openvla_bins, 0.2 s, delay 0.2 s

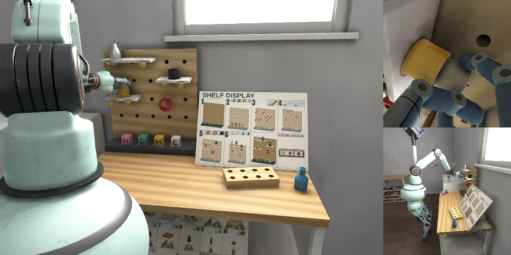R -294 -175 1167, 46 -2 89, 21 -97 -13, 38, tips 0 29 102, 23 11 149, -25 11 149. Base. Camera 502, -2 -94 -33

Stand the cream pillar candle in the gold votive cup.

128 128 128 128 128 128 73 128 128 128 139 132 129 116 132 130 128 128 128
